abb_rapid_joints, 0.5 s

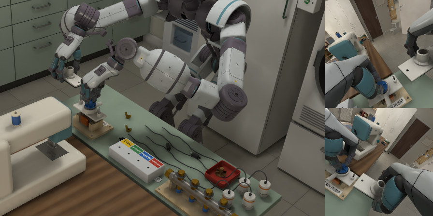R joints 100 29 -46 108 40 -101 48, 803 -71 150, 3 0 -100, 100 6 3, 52, tips 21 21 153, 30 94 154, 5 94 154. L joints 105 40 -56 105 54 -84 53, 824 101 129, -1 -16 -99, -100 7 -1, 2, tips 22 -42 153, 24 -72 155, 9 -56 79. Torso joints 288. Base. Camera 1898 1349 1211, -64 -53 -55, -68 72 10
T_ROB_R: MoveAbsJ [99.6,29.0,-46.0,107.9,40.4,-101.4,47.7], vmax, fine, tool0;
T_ROB_R: g_MoveTo 52.0;
T_ROB_R: Set_thumb [21.3,21.4,153.1];
T_ROB_R: Set_index [30.4,94.1,154.5];
T_ROB_R: Set_middle [5.2,93.5,154.1];
T_ROB_L: MoveAbsJ [104.9,39.7,-55.9,105.1,54.1,-83.7,53.3], vmax, fine, tool0;
T_ROB_L: g_MoveTo 1.7;
T_ROB_L: Set_thumb [21.8,-42.1,153.1];
T_ROB_L: Set_index [24.3,-72.4,154.9];
T_ROB_L: Set_middle [8.9,-56.0,79.1];
Set_torso [288.2];
Set_base [0.0,0.0,0.0];

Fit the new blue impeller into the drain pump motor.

T_ROB_R: g_MoveTo 37.5;
T_ROB_R: Set_thumb [23.4,45.4,148.1];
T_ROB_R: Set_index [29.8,78.9,151.4];
T_ROB_R: Set_middle [5.3,84.8,151.7];
T_ROB_L: MoveAbsJ [104.3,39.7,-56.0,105.1,53.6,-83.1,53.3], vmax, fine, tool0;
T_ROB_L: g_MoveTo 0.0;
T_ROB_L: Set_thumb [24.1,-58.2,148.0];
T_ROB_L: Set_index [27.0,-56.2,149.2];
T_ROB_L: Set_middle [8.9,-55.2,79.6];
Set_base [0.1,-0.1,0.0];
